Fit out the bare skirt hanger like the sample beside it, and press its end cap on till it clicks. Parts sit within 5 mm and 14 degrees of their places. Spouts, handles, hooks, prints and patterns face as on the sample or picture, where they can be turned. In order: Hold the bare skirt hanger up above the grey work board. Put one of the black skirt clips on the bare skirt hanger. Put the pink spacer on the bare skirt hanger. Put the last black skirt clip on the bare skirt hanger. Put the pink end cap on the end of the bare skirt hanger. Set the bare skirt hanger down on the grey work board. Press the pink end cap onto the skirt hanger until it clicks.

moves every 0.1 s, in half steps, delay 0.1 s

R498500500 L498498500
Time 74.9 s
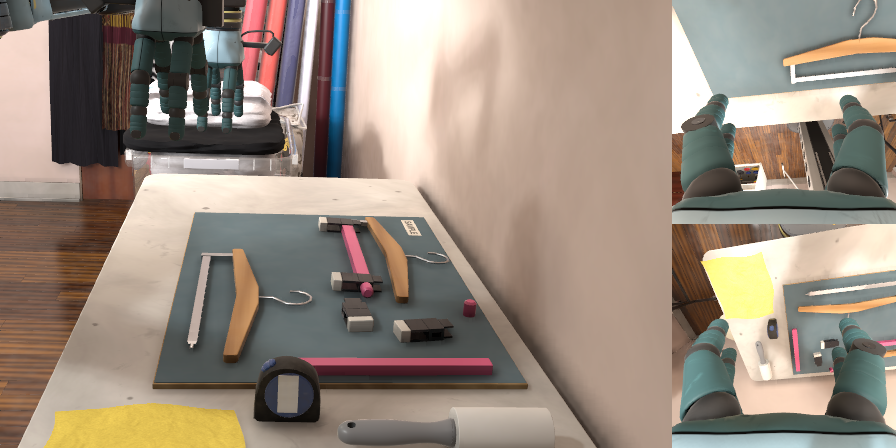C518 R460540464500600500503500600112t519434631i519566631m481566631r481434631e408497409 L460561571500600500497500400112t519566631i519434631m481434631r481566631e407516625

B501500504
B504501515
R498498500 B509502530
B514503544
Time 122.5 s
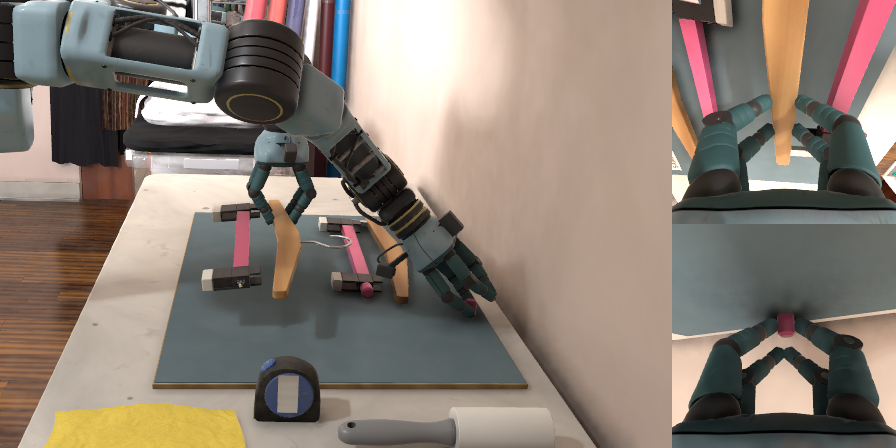C518 R558612520569570481526500597014t519487631i519517631m481506631r481494631e481530480 L485597563500600496402500480021t519518631i519481631m481483630r481516631e419531605

hold
R496496500i500487495m500486493r500514493
R496490498
R492480497500504502500
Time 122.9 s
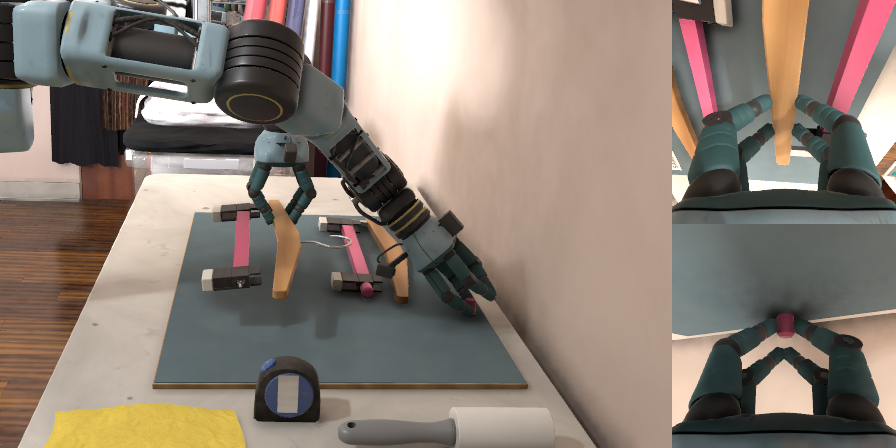C518 R558612520569570481526500597012t519488631i519516630m481505631r481494631e481530480 L485597563500600496402500480021t519518631i519481631m481483630r481516631e419531605

R477466491503510512500
R456454483508518521500
R428446466516532536500
R404444453524542550500 Lt500473487i500541473m500539474r500460471
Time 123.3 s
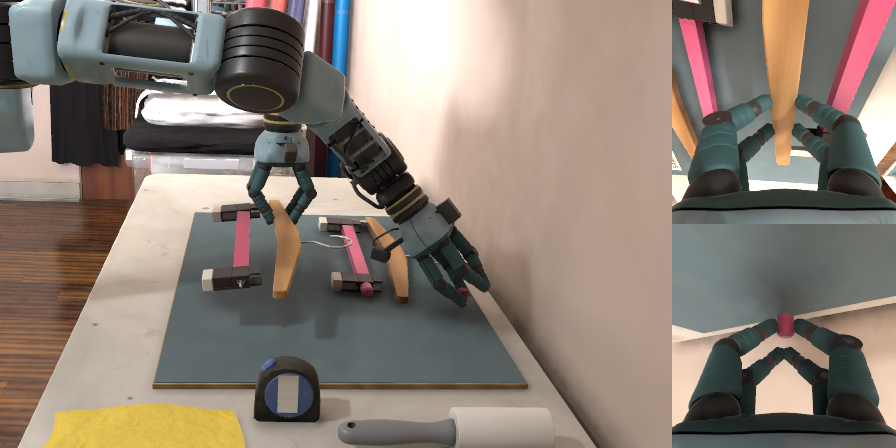C518 R552606518560577479535499594012t519488631i519516630m481505631r481494631e481525474 L485597563500600496402500480021t519518631i519481631m481483630r481516631e419531605

R383446443533550561500
R370448438540556564500
R366450435546558563500
R363450433551558561500e445494371
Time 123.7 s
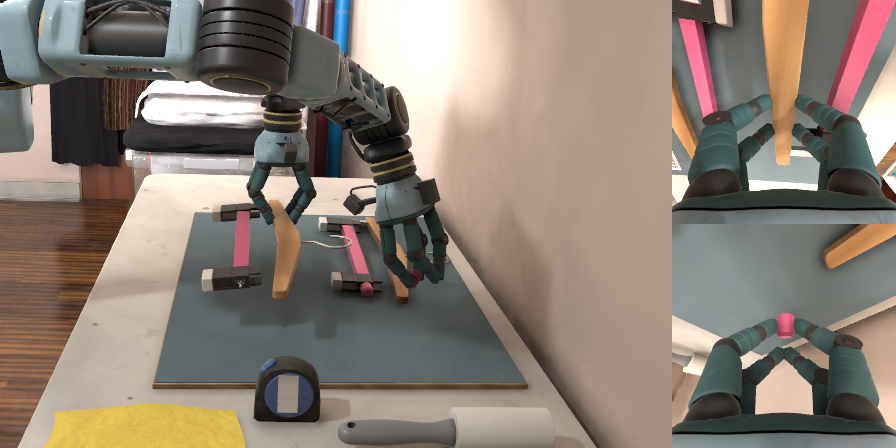C518 R531597507523596485562497578012t519488631i519516630m481505631r481494631e477520455 L485597563500600496402500480021t519518631i519481631m481483630r481516631e419531605

R363452431557558556500e423506360
R361458431562560551500
R359468430566560547500
R359482430569558540500
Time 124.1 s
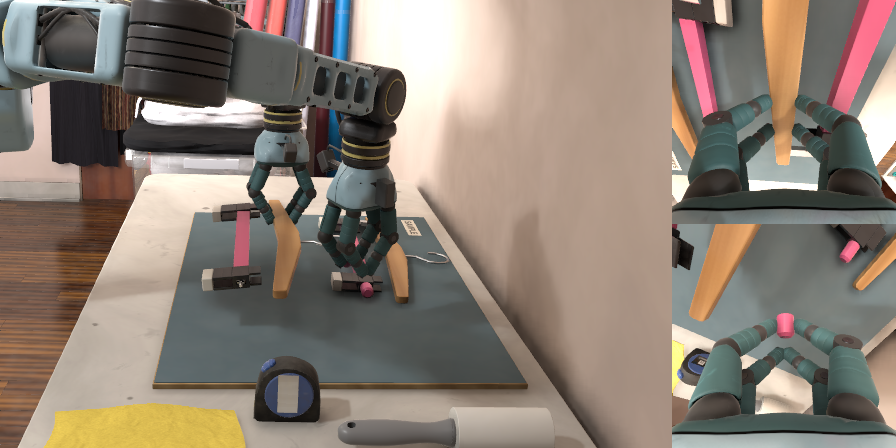C518 R507591496494598517586496551012t519488631i519516630m481505631r481494631e460523430 L485597563500600496402500480021t519518631i519481631m481483630r481516631e419531605

R359502430572556532500e307560381
R364518435571554526500
R379534449563548519500
R403544465550538512500
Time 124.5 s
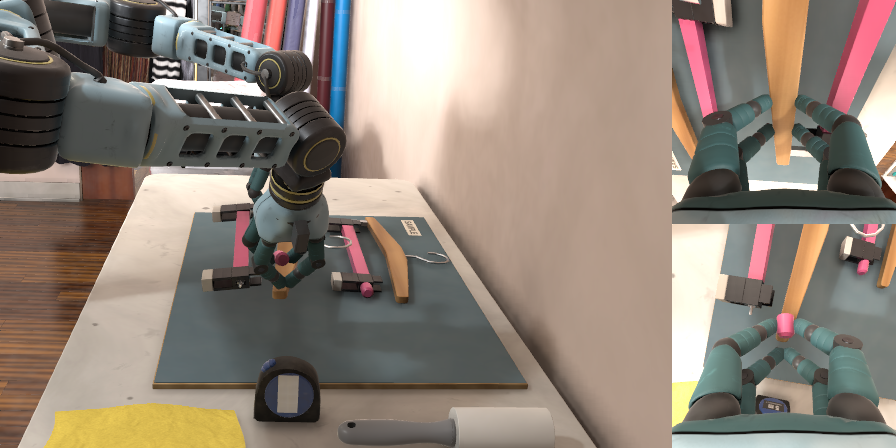C518 R485592486491581558598496520012t519488631i519516630m481505631r481494631e427532412 L484597563500600496402500480021t519518631i519481631m481483630r481516631e419531605

R436552483533526506500e407526493
R464552498519514504500e456526501
R483542506e488524503
R493530507e500522504
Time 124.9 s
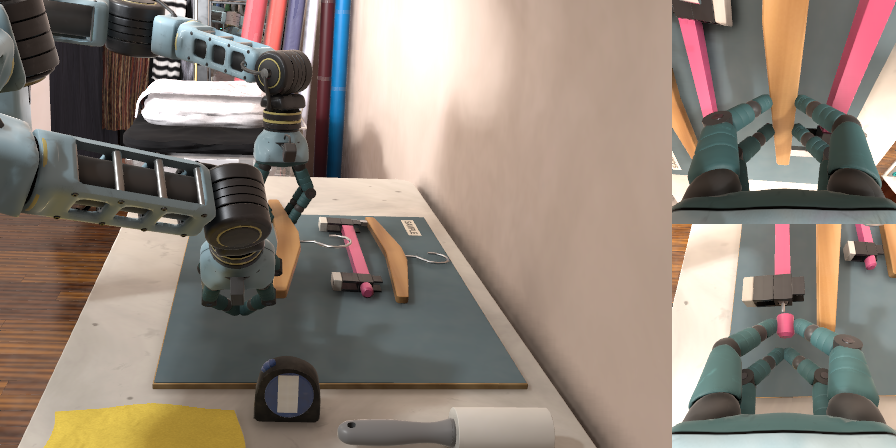C518 R477601484496571570600497508012t519488631i519516630m481505631r481494631e415536411 L485597563500600496402500480021t519518631i519481631m481483630r481516631e419531604

R496516504e502512502
Re504506502
R496500500
hold
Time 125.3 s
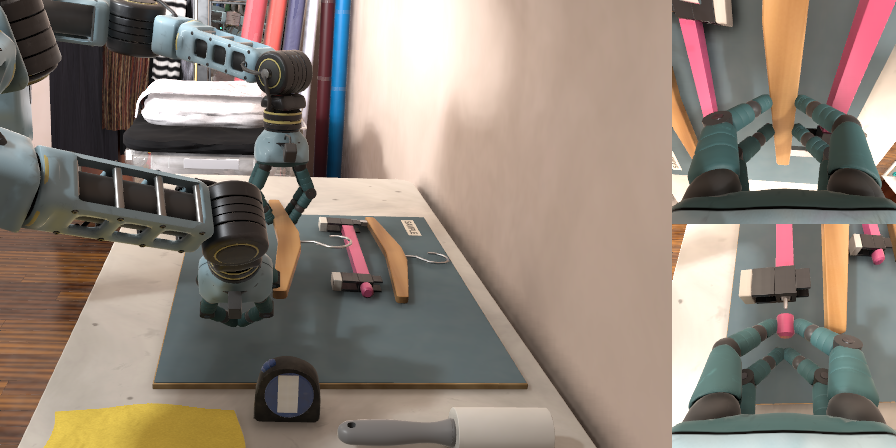C518 R476603485496571570600498508012t519488631i519516630m481505631r481494631e415538412 L485597563500600496402500480021t519518631i519481631m481483630r481516631e419531604

hold
R498498502
R498498504502500500500
R497498506504500500500e500514504
R497498508506500499500e494520505
R497498512e496520504
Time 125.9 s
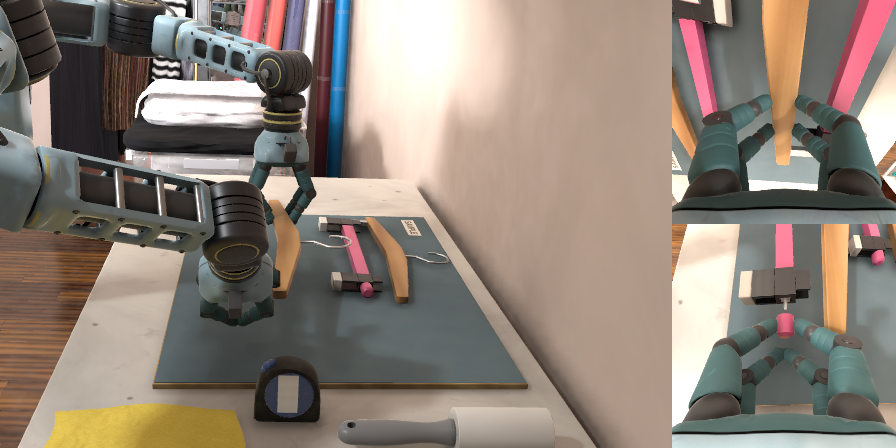C518 R476603485496571571600498508012t519488631i519516630m481505631r481494631e414540412 L485597563500600496402500480021t519518631i519481631m481483630r481516631e419531604

R496498515
R496498515
R496498515
R497498512
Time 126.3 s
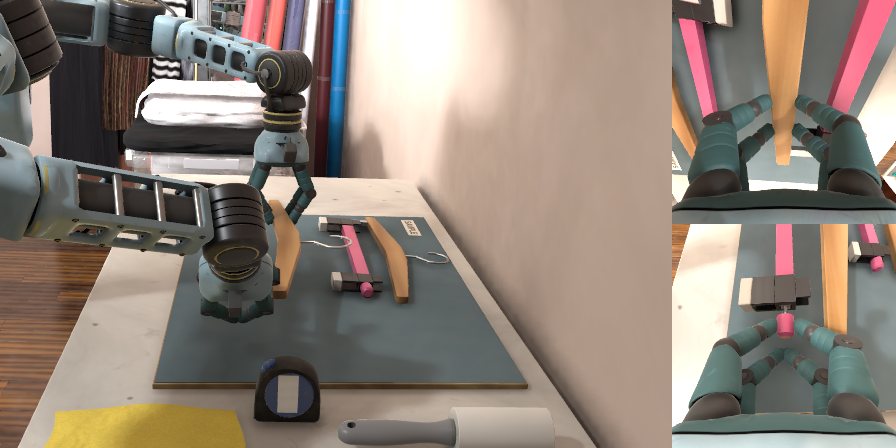C518 R476603488496569572600497508012t519488631i519516630m481505631r481494631e415541412 L485597563500600496402500480021t519518631i519481631m481483630r481516631e419531604

R497498512
R497498508
hold
hold
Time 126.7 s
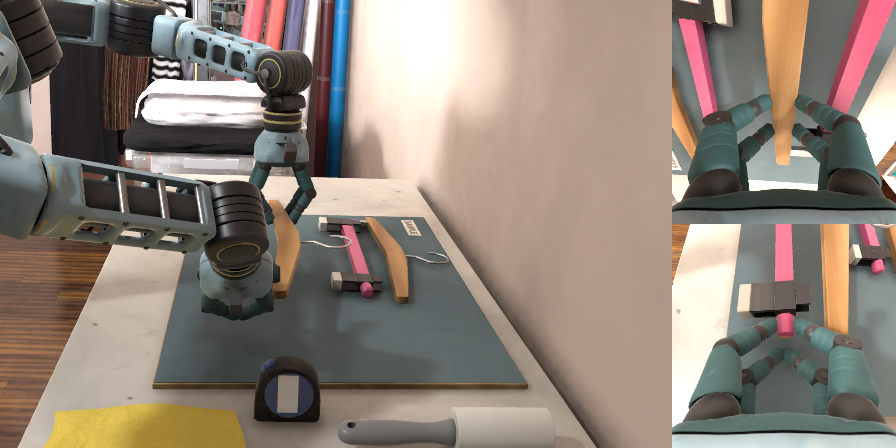C518 R476603489496570572600497508012t519488631i519516630m481505631r481494631e416541412 L485597563500600496402500480021t519518631i519481631m481483630r481516631e419531604

hold
Rt500497499i500502499
hold
hold
Rt500497499i500503499
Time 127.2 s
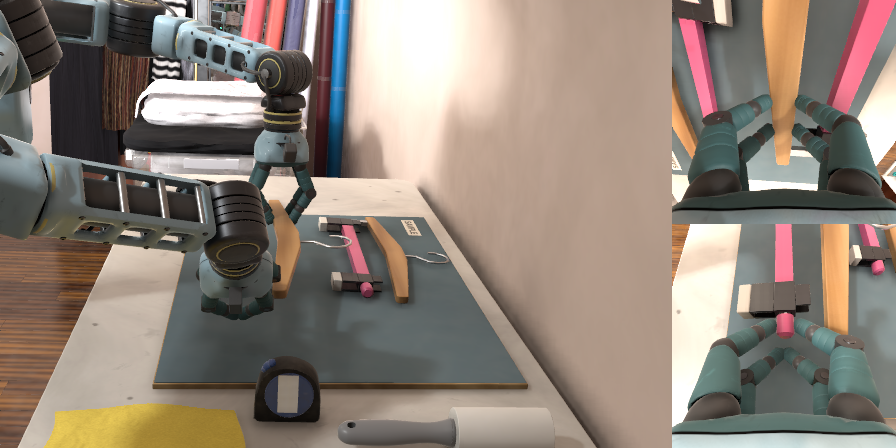C518 R476603489496569572600497508017t519485630i519518630m481505631r481494631e416541412 L485597563500600496402500480021t519518631i519481631m481483630r481516631e419531604

Rt500494500i500504500
Rt500494501i500504501
Ri500502501
Rt500498501
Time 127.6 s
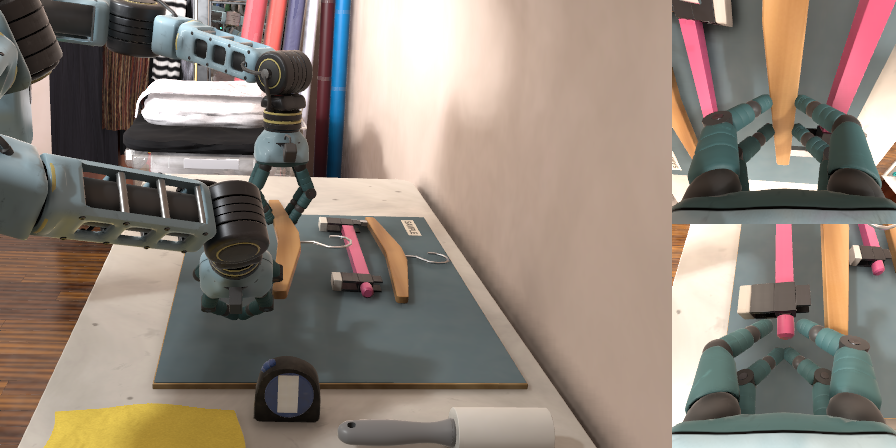C518 R476603489496569572600497508026t519479630i519521630m481505631r481494631e416541412 L485597563500600496402500480021t519518631i519481631m481483630r481516631e419531604

Ri500501501
Rt500499501
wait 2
R496500500 L496498498
R494502499 L494502497
R491504495498500500500 L491508495
R487508491496500500500 L487514491498500500500
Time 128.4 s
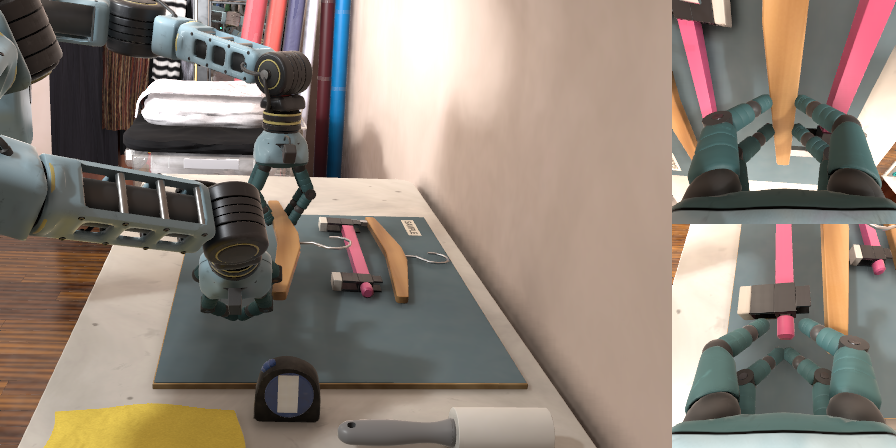C518 R476603489496570572600497508029t519478631i519523631m481505631r481494631e415541412 L484598562500600496402500480021t519518631i519481631m481483630r481516631e419532604

R484510488492500501500 L484520488500500500500
R482514486492500501500 L482526484
R480516482490500499500 L480532482
R478518482490500501500 L478534480
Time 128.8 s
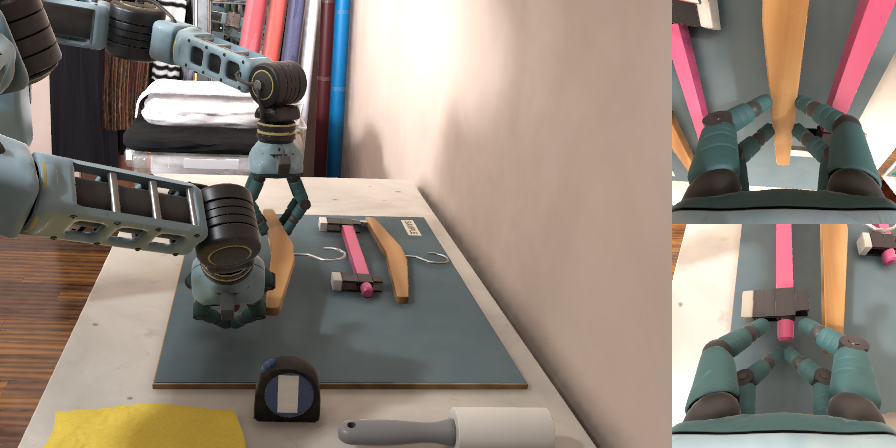C518 R473606487496573569600498508029t519478631i519523631m481505631r481494631e414539412 L482603560500600498402500480021t519518631i519481631m481483630r481516631e419534604

R478520482490500501500 L476534481500502500500
R478520482490500501500 L476534481
R478518482490500501500e486498500 L478534480
R480516482490500499500 L480532482500500500500
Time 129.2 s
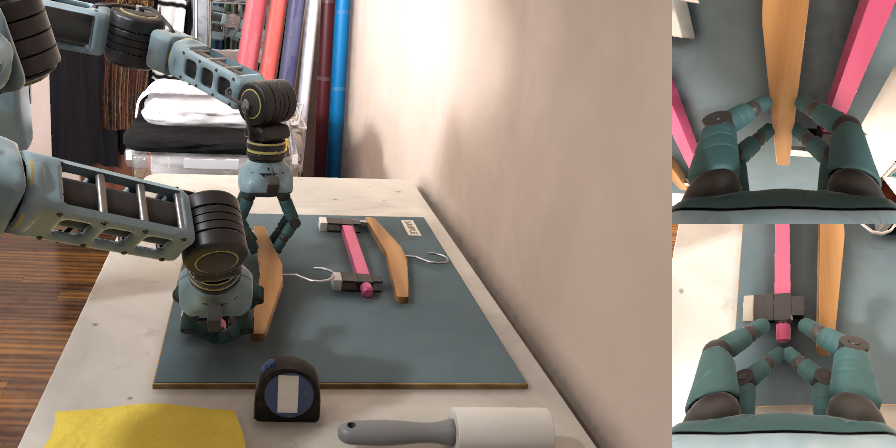C518 R470610483495576564600499508029t519478631i519523631m481505631r481494631e411538412 L478609556500600499402500481021t519518631i519481631m481483630r481516631e419537603

R482514484492500501500 L482526484
R484512488492500501500 L483522488
R489510491 L487514491
R491506495 L491508495
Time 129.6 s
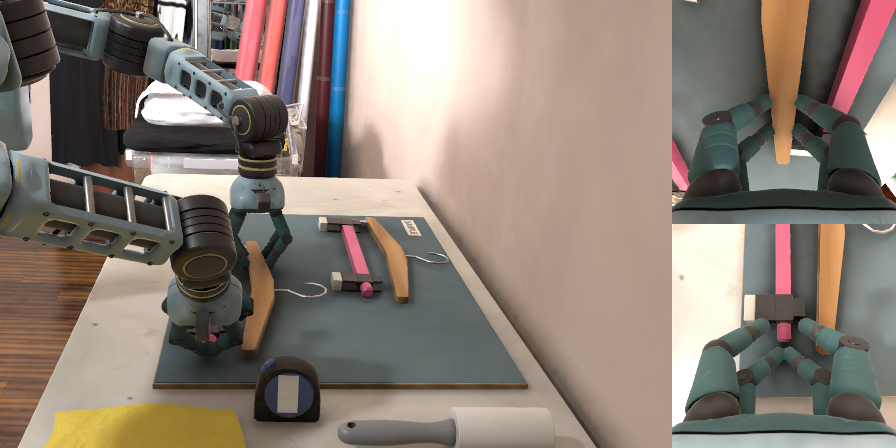C518 R467612481495579561600500508029t519478631i519523631m481505631r481494631e410537412 L476614554500600499402500481020t519518631i519481631m481483630r481516631e419539602

hold
L496500498500500500500
hold
hold
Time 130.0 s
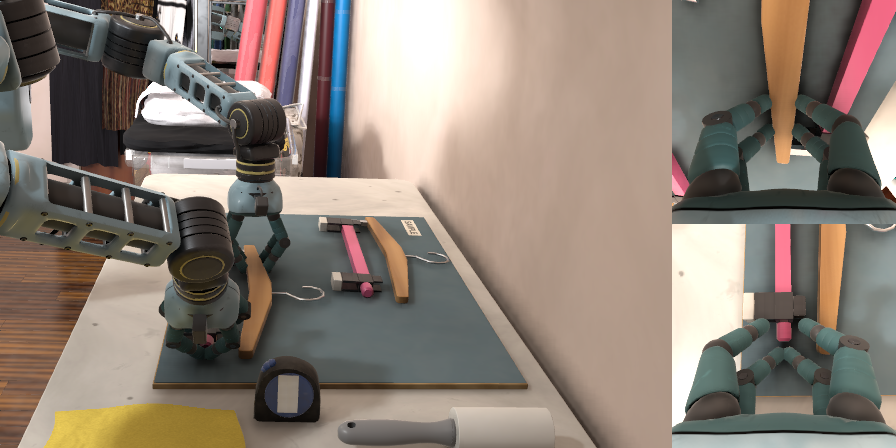C518 R467613480495579561600500508029t519478631i519523631m481505631r481494631e409537412 L475614554500600499402500481020t519518631i519481631m481483630r481516631e419539602

hold
R498498502
R496498504
R497498508
R495498511498500498500
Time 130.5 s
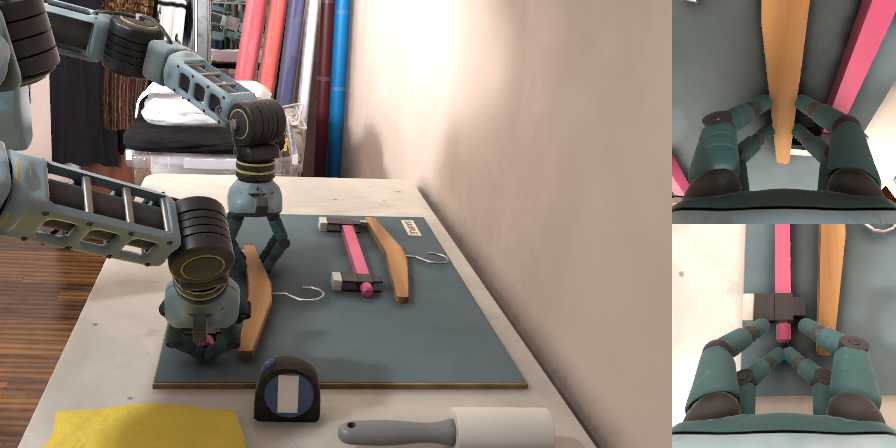C518 R467613481495579560600500508029t519478631i519523631m481505631r481494631e410537412 L475614554500600499402500481020t519518631i519481631m481483630r481516631e419539602

R495498513
R495498513
R498498514
R498498514
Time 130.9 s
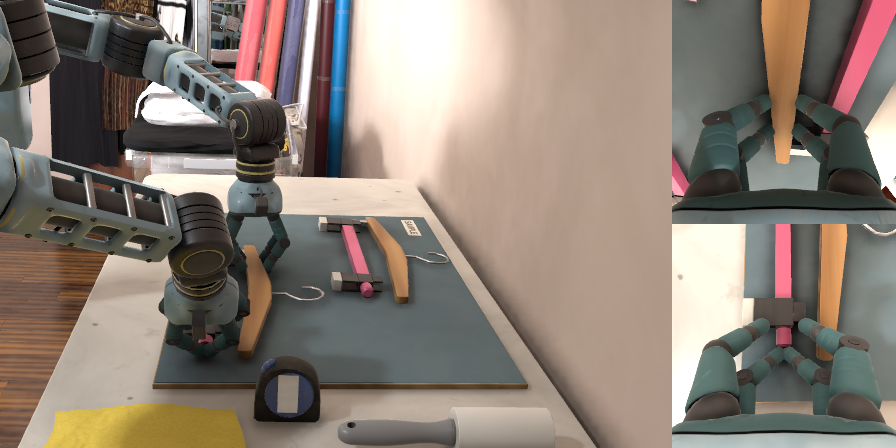C518 R467613483495580559600500508029t519478631i519523631m481505631r481494631e411537411 L475614554500600499402500481020t518518631i519481631m481483630r481516631e419539602

R498498518 L498498498
R496498519
R496498521
R497498523r500509496
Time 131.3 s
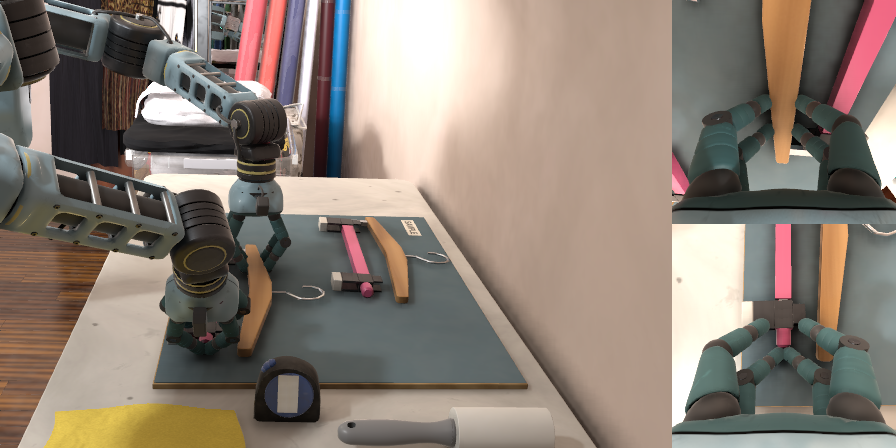C518 R466613484495581559600500508029t519478631i519523631m481505631r481494631e412536411 L476615555500600500402500481020t518518631i519481631m481482631r481515630e418539602

R497498525
R497498525 Lt500471484i500541474r500461473
R497498527e524492499
R497498529m500492496e526492499
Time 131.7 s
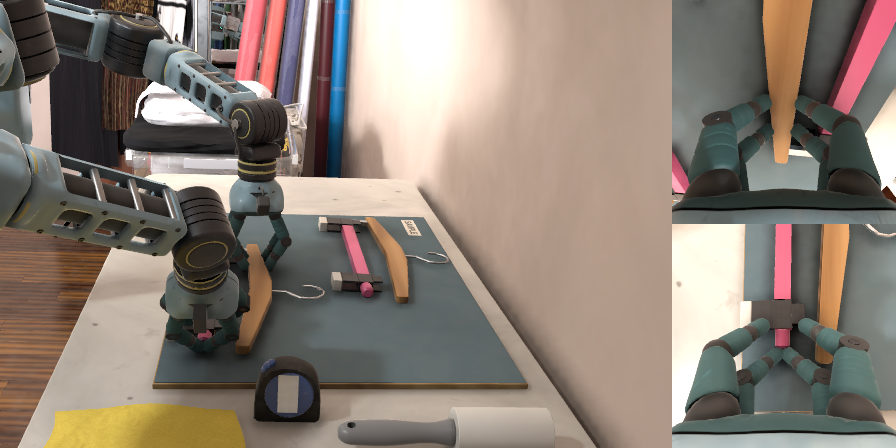C518 R466613486495581558600500508029t519478631i519523631m481504630r481492631e414536411 L476615556500600500402500481020t518517630i519480631m481481631r481514630e418539603

R497498530m500493497r500507498e528490499
R497498530e528492501
R498498532e534488502
R498498532e530488501 Lt502473486r500464475
